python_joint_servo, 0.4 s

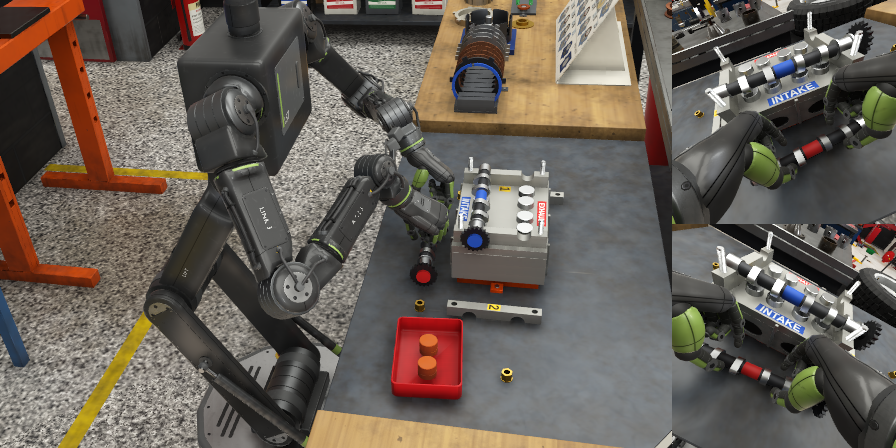R joints 27 32 -55 128 19 -86 69, 373 -47 58, -10 26 -96, 100 4 -9, 18, tips 15 23 124, 15 70 125, 7 43 74, -10 40 66, -21 39 60. L joints 23 35 -53 129 19 -79 74, 371 49 54, -8 -37 -93, -100 0 9, 19, tips 15 -23 124, 15 -70 125, 7 -44 74, -10 -40 66, -21 -39 60. Torso joints 462. Base. Camera 560 -1371 1026, -23 79 -57, 97 22 -7
right.servo_j([0.474, 0.555, -0.961, 2.227, 0.338, -1.498, 1.209])
right.gripper.move(0.018)
right.move_thumb(0.015, 0.023, 0.124)
right.move_index(0.015, 0.070, 0.125)
right.move_middle(0.007, 0.043, 0.074)
right.move_ring(-0.010, 0.040, 0.066)
right.move_little(-0.021, 0.039, 0.060)
left.servo_j([0.406, 0.613, -0.927, 2.244, 0.336, -1.370, 1.286])
left.gripper.move(0.019)
left.move_thumb(0.015, -0.023, 0.124)
left.move_index(0.015, -0.070, 0.125)
left.move_middle(0.007, -0.044, 0.074)
left.move_ring(-0.010, -0.040, 0.066)
left.move_little(-0.021, -0.039, 0.060)
torso.move(0.462)
base.move(0.000, 0.000, 0.000)

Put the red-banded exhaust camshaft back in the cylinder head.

right.servo_j([0.434, 0.563, -0.981, 2.166, 0.314, -1.395, 1.181])
right.gripper.move(0.017)
right.move_thumb(0.015, 0.027, 0.124)
right.move_index(0.015, 0.067, 0.125)
left.servo_j([0.355, 0.615, -0.964, 2.201, 0.243, -1.309, 1.326])
left.gripper.move(0.017)
left.move_thumb(0.015, -0.026, 0.124)
left.move_index(0.015, -0.068, 0.125)
